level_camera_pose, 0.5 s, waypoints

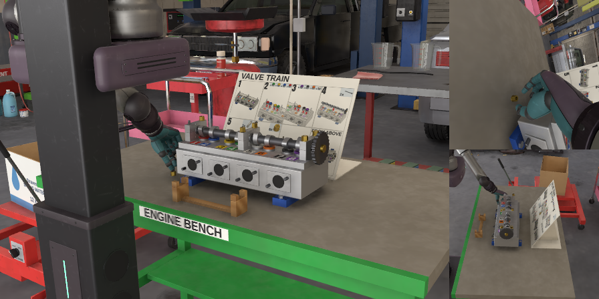R -166 467 1515, 39 92 -4, 10 0 100, 17, tips 15 24 124, 15 69 125, 7 44 74, -10 40 66, -21 39 60. Base. Camera 499, -1 27 96, 100 3 0
R458617629539592496510500600017t500500500i500500500m500500500r500500500l500500500 B500500500

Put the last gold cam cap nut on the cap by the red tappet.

R458621628539592497508500600012t500501500i500498500r500500501l500500501
